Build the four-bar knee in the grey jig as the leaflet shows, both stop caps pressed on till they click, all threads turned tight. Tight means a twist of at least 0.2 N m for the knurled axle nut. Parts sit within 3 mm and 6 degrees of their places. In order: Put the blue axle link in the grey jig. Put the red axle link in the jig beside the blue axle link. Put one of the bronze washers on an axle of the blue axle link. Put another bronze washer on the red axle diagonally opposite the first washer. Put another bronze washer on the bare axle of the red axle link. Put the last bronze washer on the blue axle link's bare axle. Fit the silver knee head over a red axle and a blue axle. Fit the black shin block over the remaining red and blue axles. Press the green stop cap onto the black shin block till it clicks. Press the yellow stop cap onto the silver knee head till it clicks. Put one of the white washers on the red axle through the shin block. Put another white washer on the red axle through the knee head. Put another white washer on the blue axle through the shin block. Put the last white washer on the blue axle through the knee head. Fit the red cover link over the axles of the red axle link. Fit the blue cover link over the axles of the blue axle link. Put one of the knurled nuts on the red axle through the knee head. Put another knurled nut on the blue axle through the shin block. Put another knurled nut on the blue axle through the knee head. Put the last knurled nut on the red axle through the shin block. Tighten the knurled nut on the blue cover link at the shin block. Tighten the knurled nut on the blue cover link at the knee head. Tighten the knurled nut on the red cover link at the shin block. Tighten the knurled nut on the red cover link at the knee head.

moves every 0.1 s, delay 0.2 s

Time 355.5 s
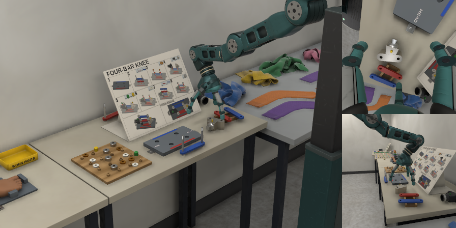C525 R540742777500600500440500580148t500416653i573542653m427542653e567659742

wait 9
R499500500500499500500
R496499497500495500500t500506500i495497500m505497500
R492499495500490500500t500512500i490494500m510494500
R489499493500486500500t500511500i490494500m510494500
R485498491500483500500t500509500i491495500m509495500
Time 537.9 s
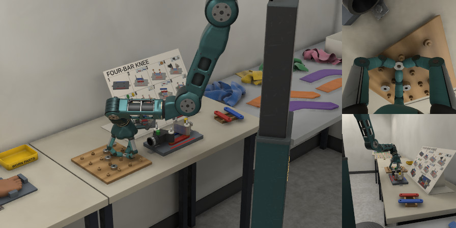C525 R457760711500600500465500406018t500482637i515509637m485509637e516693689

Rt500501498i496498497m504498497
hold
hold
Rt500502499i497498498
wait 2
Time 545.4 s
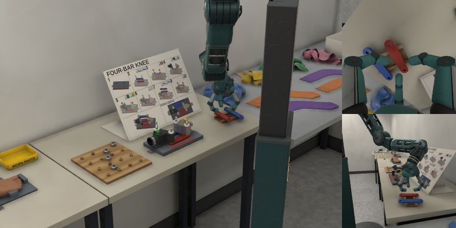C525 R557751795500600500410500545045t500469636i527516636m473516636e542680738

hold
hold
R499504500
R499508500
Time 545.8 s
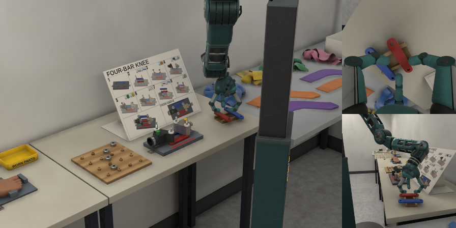C525 R558751795500600500412500547045t500469636i527516636m473516636e542679739

R499511499500500501500
R500513499
R500512500
R500509500
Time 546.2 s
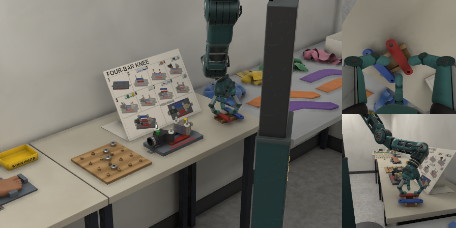C525 R558754795500600500412500547045t500469636i527516636m473516636e542678740

R500506500
R500504500
hold
hold
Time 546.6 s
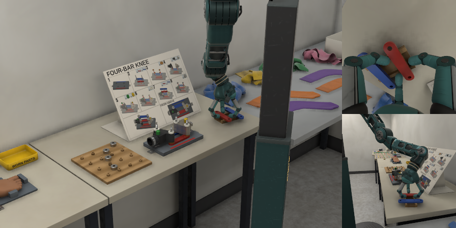C525 R558758795500600500412500547045t500469636i527516636m473516636e542677742

hold
Rt500504500i496497500m504497500
Rt500510500i491495500m509495500
Rt500505500
Rt500503500i496498500m504498500
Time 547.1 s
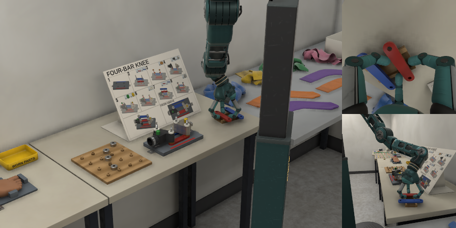C525 R558759795500600500412500547041t500471636i525514636m475514636e542677742

Rt500498500i499499499m501500499
Rt500501498i496498497m503498497
Rt500503498i493496496m506496496
Rt500504498i492496496m507496496
hold
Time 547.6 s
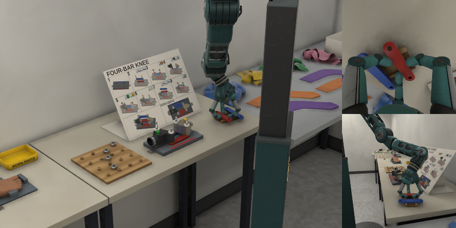C525 R558759795500600500412500547033t500475636i522513636m479512636e542677742

hold
R500493500
R500485499
R498478497500499500500
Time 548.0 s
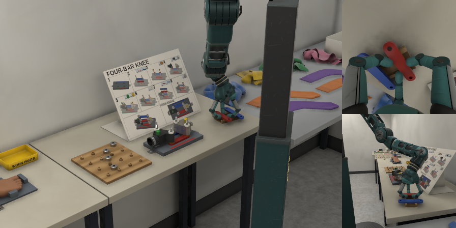C525 R558759795500600500412500547030t500476635i522513636m481511635e542677742

R494475493500496500500
R487476486500487500500
R479480478499478500500
R472484470499471499500
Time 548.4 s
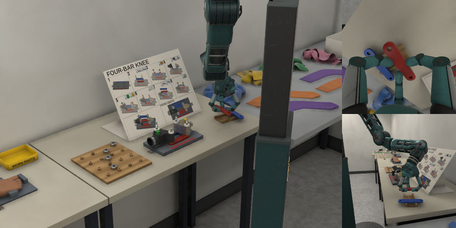C525 R556749793500600501409499543030t500476635i522513636m481511635e542681736

R468486465500467500500
R466487463500465500500
R466488463500464500500
R466488463500464500500
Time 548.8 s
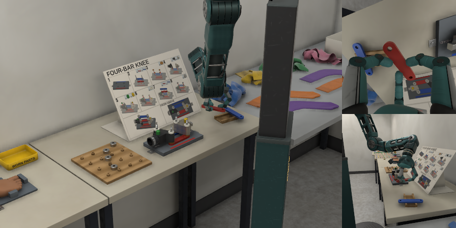C525 R544742781500600500400500501030t500476635i522513636m481511635e538691718

R466488463500465501500
R466488463499465501500
R466489463499465500500
R466489464500465500500
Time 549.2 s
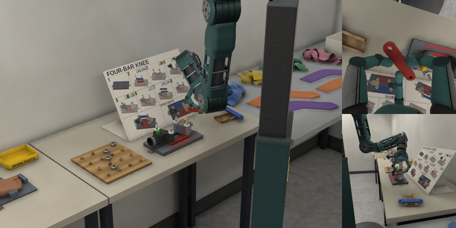C525 R530737765500600500413501450030t500476635i522513636m481511635e538696699

R466489464500465501500
R468492466499467501500
R472497470499472501500
R479507478499482501500
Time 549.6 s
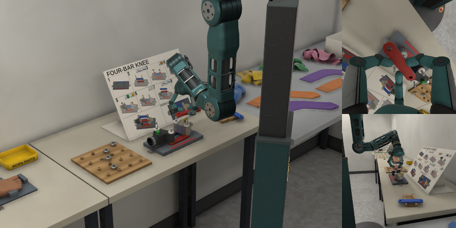C525 R517733751501600501444501417030t500476635i522513636m481511635e543697685

R486514487499491501500
R493512494
R498505498500499501500
hold
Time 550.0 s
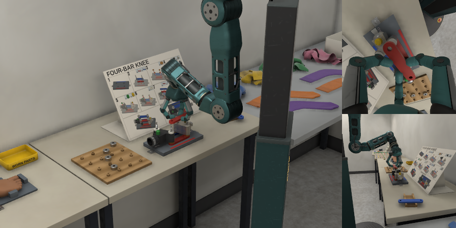C525 R507736741501600500471500404030t500476635i522513636m481511635e548696681

hold
R500501501500501502500
R500503501501502503500
R500504501
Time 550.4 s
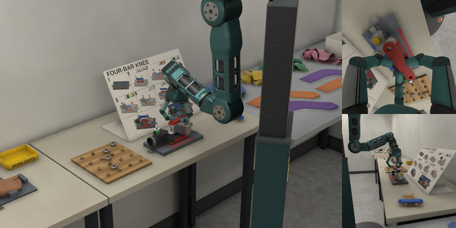C525 R507736741500600500471500404030t500476635i522513636m481511635e549696681

R501504500
R500504500
R500505500
R500505500
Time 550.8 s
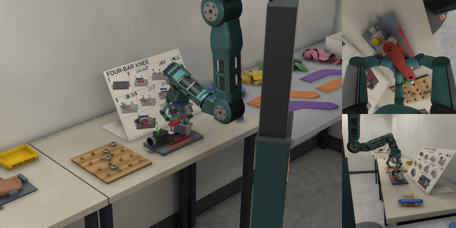C525 R507738741497600501470500405030t500476635i522513636m481511635e550696680

R500506500
R500506500
R500507500
R500507500
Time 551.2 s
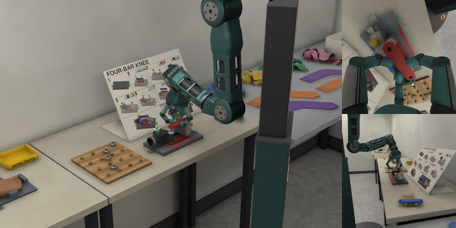C525 R507740741498600501470500405030t500477635i522513636m482511635e550696679

R500507500
R500506500
R500505500
hold
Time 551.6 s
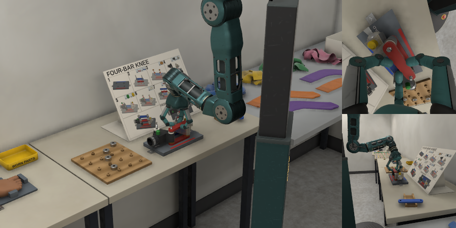C525 R507743741497600501470500405030t500477635i522513636m482511635e551696679

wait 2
R500499500
R500497501
R500497501
hold
